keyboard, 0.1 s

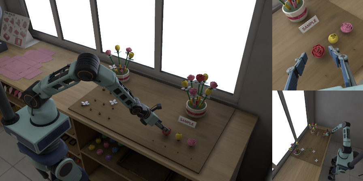R 119 1050 1067, 54 79 29, 47 0 -88, 72. Base. Camera 1152, -2 60 80, 100 3 0

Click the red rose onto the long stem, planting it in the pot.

> d2 f5 w1
